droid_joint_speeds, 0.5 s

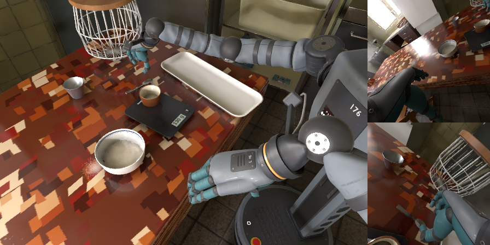R joints 67 43 -27 45 20 -78 40, 569 -512 850, 0 1 -100, 57 -82 0, 31, tips 16 10 118, 17 71 108, 6 43 74, -10 40 66, -21 39 60. L joints 115 52 -88 118 -94 77 -131, 430 110 992, 0 0 -100, -94 34 0, 96, tips 15 12 123, 21 -106 124, 4 -106 125, -13 -107 122, -28 -104 102. Torso joints 610. Camera 551 318 1443, -13 -65 -75, -98 19 0

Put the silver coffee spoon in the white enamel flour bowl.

[0.11, -0.11, -0.04, -0.20, -0.05, 0.09, -0.05, 0.87, 0.004, 0.024, -0.005, 0.002, -0.004, 0.000, 0.000, 0.000, 0.000, 0.000, 0.000, 0.000, 0.000, 0.000, 0.000, 0.00, 0.00, 0.00, 0.00, 0.00, 0.00, 0.00, 0.00, 0.000, 0.000, 0.000, 0.000, 0.000, 0.000, 0.000, 0.000, 0.000, 0.000, 0.000, 0.000, 0.000, 0.000, 0.000, 0.000]
